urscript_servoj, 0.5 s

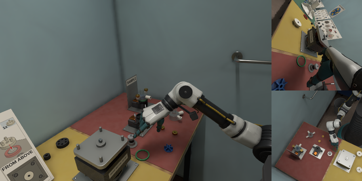R joints 15 16 111 47 -78 -55, 521 -207 95, 38 1 -92, 45 87 19, 72, tips 15 -12 123, 16 105 124, 6 44 74, -10 40 66, -22 39 60. Torso joints 340. Base. Camera 232 261 526, 53 -75 -40, -83 -55 -7
servoj([0.2568, 0.2842, 1.9377, 0.8157, -1.3656, -0.9660])
rq_move(64)
set_thumb([0.015, -0.012, 0.123])
set_index([0.016, 0.105, 0.124])
set_middle([0.006, 0.044, 0.074])
set_ring([-0.010, 0.040, 0.066])
set_little([-0.022, 0.039, 0.060])
set_torso([0.340])
set_base([0.000, 0.000, 0.0000])

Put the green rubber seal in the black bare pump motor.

servoj([0.2751, 0.3057, 1.9924, 0.8267, -1.3764, -0.9321])
set_index([0.016, 0.106, 0.124])
set_middle([0.006, 0.043, 0.075])
set_ring([-0.010, 0.041, 0.066])
set_little([-0.021, 0.039, 0.059])
set_torso([0.288])
set_base([0.000, 0.000, 0.0004])
